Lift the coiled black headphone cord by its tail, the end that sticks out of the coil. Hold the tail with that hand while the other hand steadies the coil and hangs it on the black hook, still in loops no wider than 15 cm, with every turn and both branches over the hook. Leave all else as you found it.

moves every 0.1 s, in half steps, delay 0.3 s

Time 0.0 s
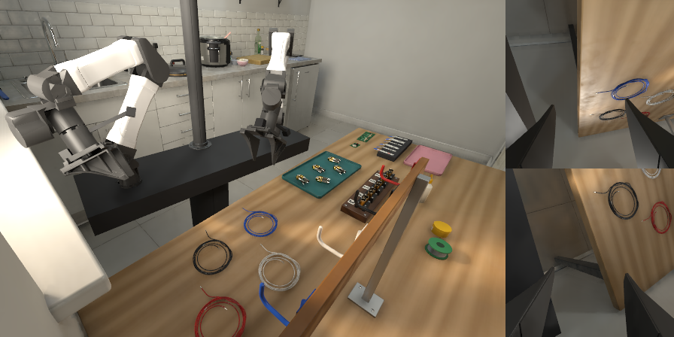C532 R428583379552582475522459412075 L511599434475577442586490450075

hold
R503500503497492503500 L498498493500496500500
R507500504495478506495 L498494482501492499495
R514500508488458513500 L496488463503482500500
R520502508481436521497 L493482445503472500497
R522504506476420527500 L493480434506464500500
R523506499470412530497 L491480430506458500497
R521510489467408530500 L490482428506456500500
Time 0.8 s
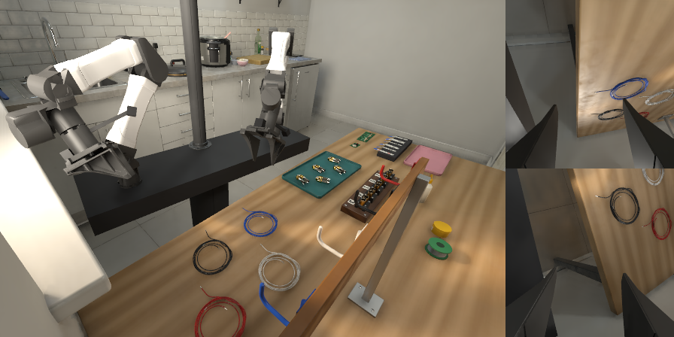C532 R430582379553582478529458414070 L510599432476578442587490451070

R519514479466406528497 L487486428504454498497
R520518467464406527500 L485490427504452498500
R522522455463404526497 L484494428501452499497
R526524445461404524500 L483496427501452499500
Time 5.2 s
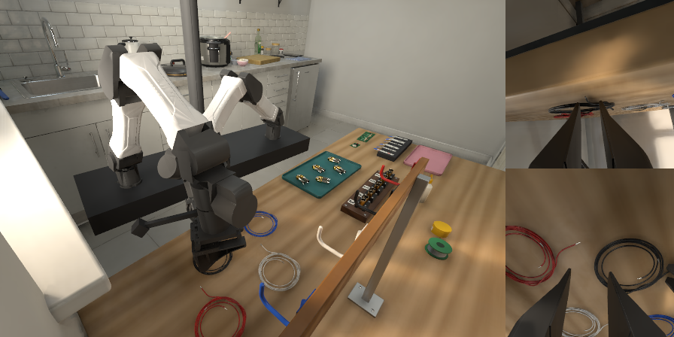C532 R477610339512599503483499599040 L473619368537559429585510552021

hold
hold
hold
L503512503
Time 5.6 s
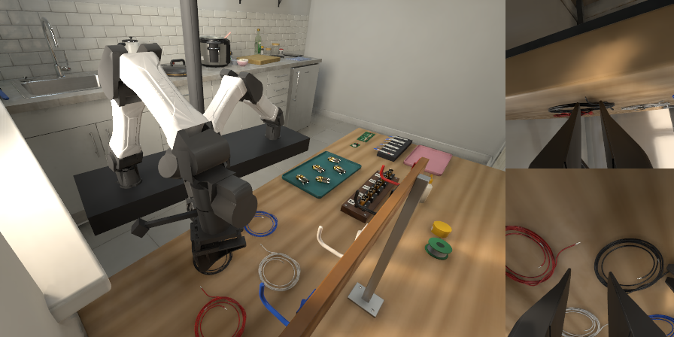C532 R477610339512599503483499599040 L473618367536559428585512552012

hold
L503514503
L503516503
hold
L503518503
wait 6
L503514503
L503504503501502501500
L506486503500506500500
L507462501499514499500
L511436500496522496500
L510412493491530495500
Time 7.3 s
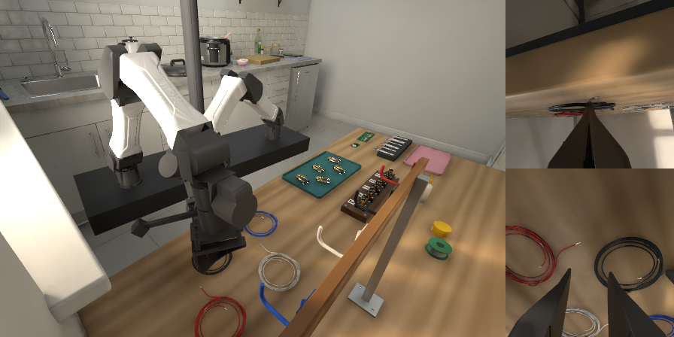C532 R477610339512599503483499599040 L473619367536558427584512552000

L507400487487536496500
L506398481484542494500
L507400477483546492500
L507404474483550492500
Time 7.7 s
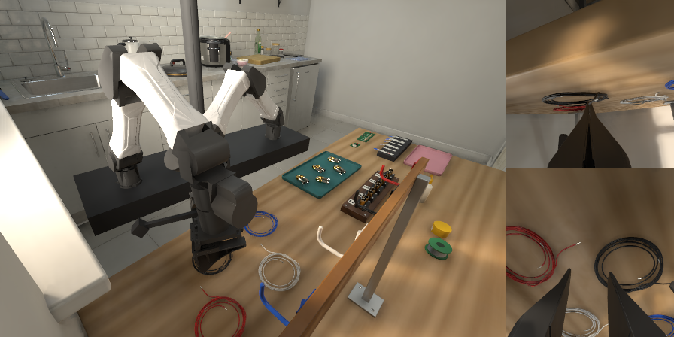C532 R477610339512599503483499599040 L476613369533558425587511547000

L507406474480552492500
L503414476481550494500
L499426480484544494500
L494446483487534496500
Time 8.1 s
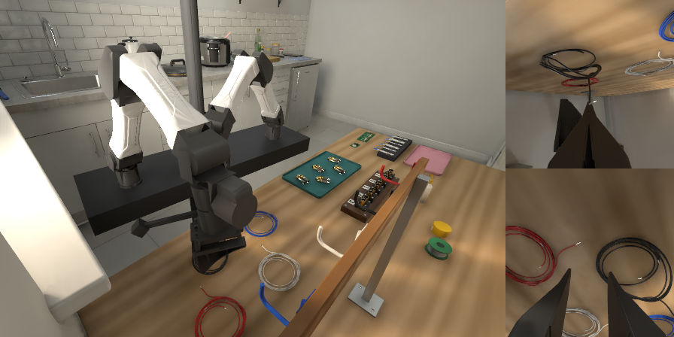C532 R477610339512599503483499599040 L479599367522552417594511532000

hold
hold
L491488498
hold
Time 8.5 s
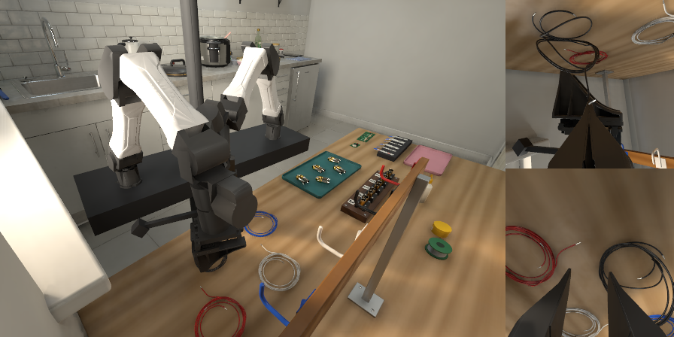C532 R477610339512599503483499599040 L482589365507546411599510513000

hold
R503512503499502504500
R505524510500506506496
R509540519502512510500
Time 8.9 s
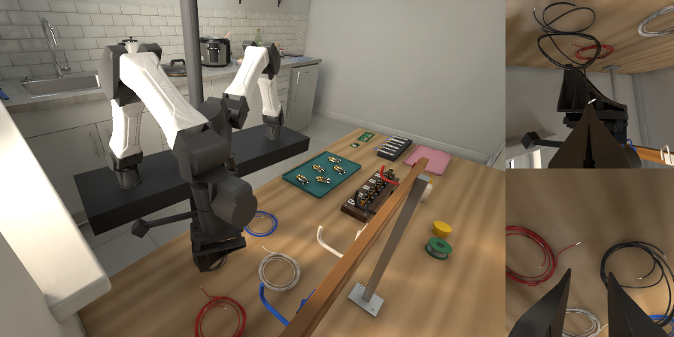C532 R477610339512599503483499599040 L481588364503545411599509508000

R514550526503518511496
R515552528503520511500
R514548523502520510500
R509542514
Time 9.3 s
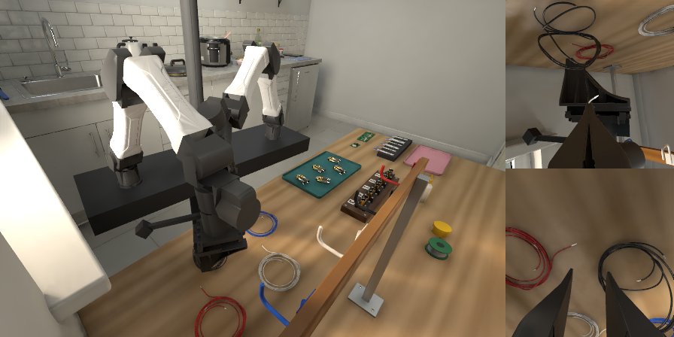C532 R478613341510599504485497599034 L481588364503545411599509507000

R504538504499512504500
R501534499
R503528494
hold
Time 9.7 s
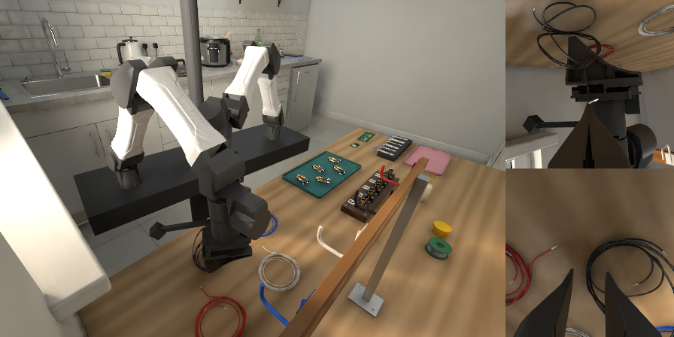C532 R480620345505600506492494599035 L481588364503545411599509507000

hold
hold
hold
hold
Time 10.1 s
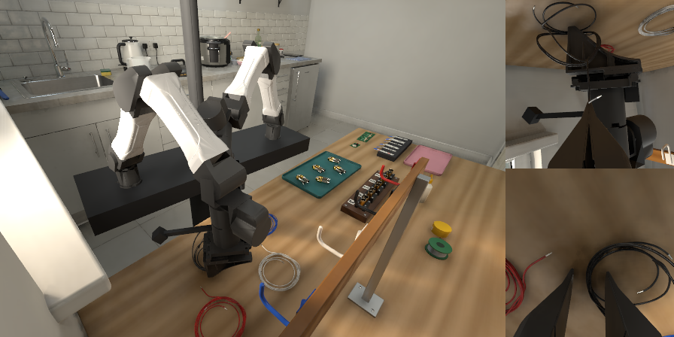C532 R480623345504600506494494600035 L481588364502545411599509507000

hold
R501508496
hold
R501510496
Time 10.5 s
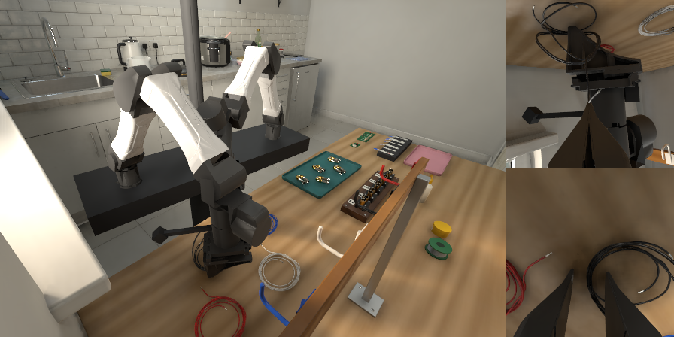C532 R480623345504600506494494600034 L481588364502545411599509507000

hold
R503510497
hold
hold
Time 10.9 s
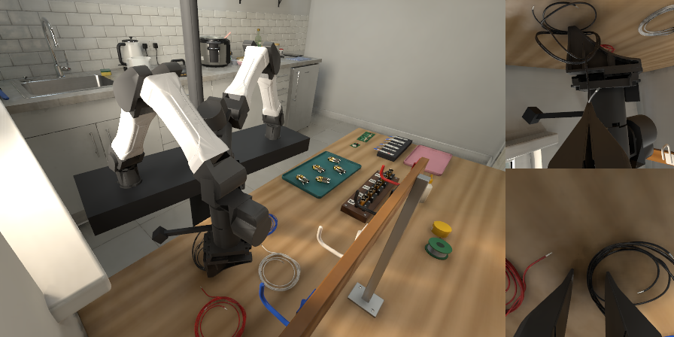C532 R480623345504600506494494600034 L481588364502545411599509507000

hold
hold
hold
hold
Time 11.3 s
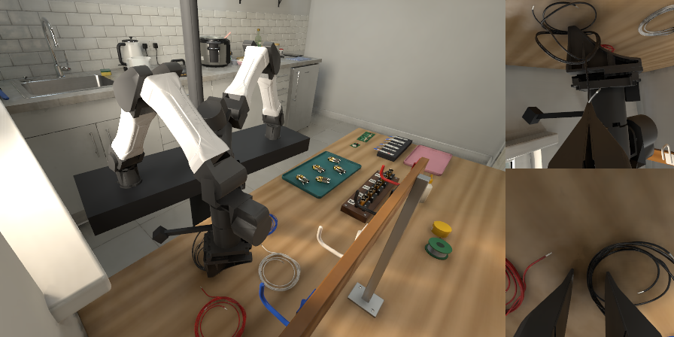C532 R479623345504600506494495600034 L481588364502545411599509507000

R503510497499500499466
hold
hold
hold
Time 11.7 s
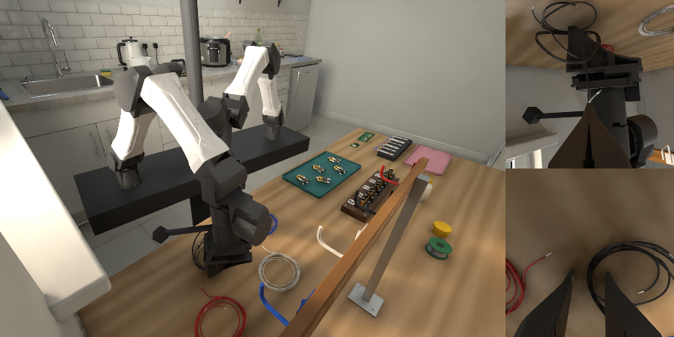C532 R480623345504600506494495600034 L481588364502545411599509507000

hold
hold
hold
R503508500
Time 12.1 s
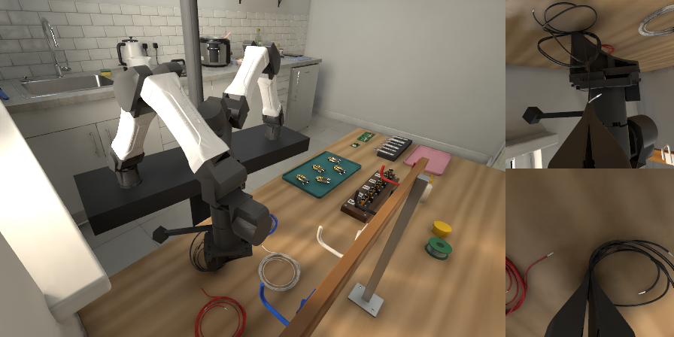C532 R480624345504600505494495600002 L481588364502545411599509507000

R501498499501500496500 L496484502
R501486499501502490500 L497478506
R500464500502502483500 L498468511
R503444500502500477500 L498464517
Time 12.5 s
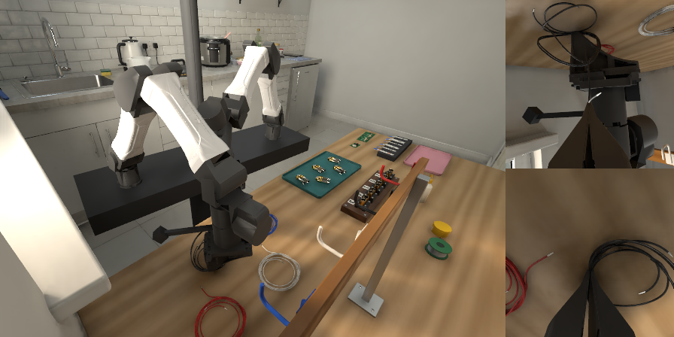C532 R480624345504600505494495600002 L481588364502545411599509507000

R507438501500500476500 L498466520
R509446502500498479500 L500474521
R507464504502498486500 L502486518503500497500
hold
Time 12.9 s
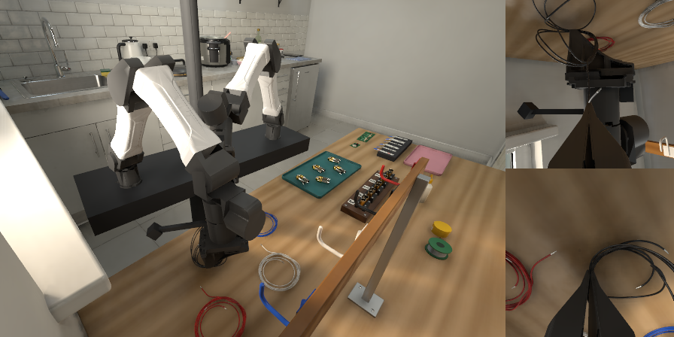C532 R479620345509599505496495600002 L480584365502543410599510507000

hold
hold
hold
hold
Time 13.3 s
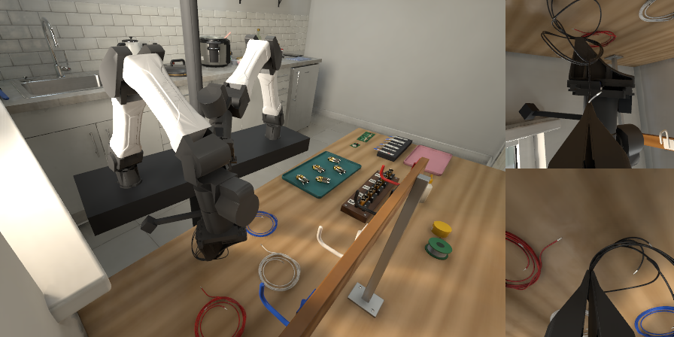C532 R480613344517598505496496600002 L480580367501543410599510506000

R507484504496494496500 L512500508500496503500
R514472502487490493500 L519498512499494507500
R524452500476486491500 L532496518496490516500
R532438494464482489500 L539492520493488523500
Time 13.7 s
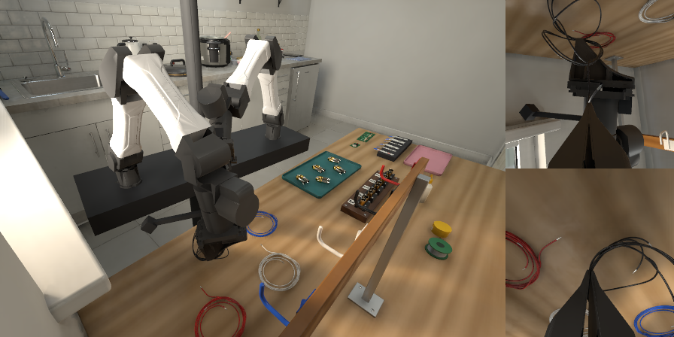C532 R480613344517598505495496600002 L480580367501543410599510506000

R538428488454478488500 L546486521489486530500
R540420483448476485500 L545482519485486535500
R540420480446476485500 L542480519483486536500
R544418478444476484500 L540478515483486539500
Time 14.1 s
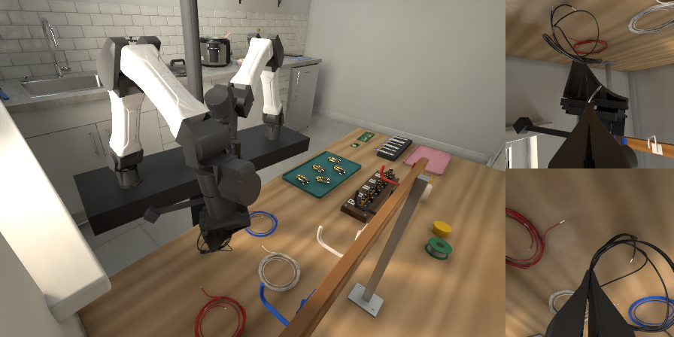C532 R483607346522598498489505599002 L485582371503544410599514510000

R550414478444476484500 L546474507483486539500
R560404476444478481500 L551470498483488539500
R570392474444478478500 L562466483482488538500
R578382474445478477500 L571462473482490538500
